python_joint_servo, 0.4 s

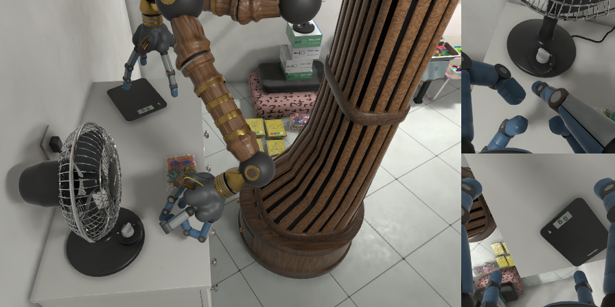R joints -80 56 100 105 -50 -89 31, 585 -35 980, 6 6 -100, 51 -86 -2, 195, tips 0 -110 179, 109 0 179, 0 109 179, -109 0 179. L joints -13 66 143 108 1 -90 10, 553 459 892, 80 0 -60, 50 -55 67, 14, tips 0 0 179, 34 0 132, 0 -34 133, -34 0 132. Torso joints 562. Camera 436 960 1671, -6 -67 -74, -100 9 1
right.servo_j([-1.392, 0.986, 1.751, 1.841, -0.875, -1.551, 0.537])
right.gripper.move(0.195)
right.move_thumb(0.000, -0.110, 0.179)
right.move_index(0.109, 0.000, 0.179)
right.move_middle(0.000, 0.109, 0.179)
right.move_ring(-0.109, 0.000, 0.179)
left.servo_j([-0.232, 1.158, 2.503, 1.876, 0.009, -1.570, 0.175])
left.gripper.move(0.014)
left.move_thumb(0.000, 0.000, 0.179)
left.move_index(0.034, 0.000, 0.132)
left.move_middle(0.000, -0.034, 0.133)
left.move_ring(-0.034, 0.000, 0.132)
torso.move(0.562)

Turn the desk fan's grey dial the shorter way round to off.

right.servo_j([-1.391, 0.985, 1.752, 1.840, -0.875, -1.550, 0.537])
left.servo_j([-0.292, 1.074, 2.500, 1.755, 0.163, -1.556, 0.277])
left.gripper.move(0.015)
left.move_ring(-0.034, 0.000, 0.133)
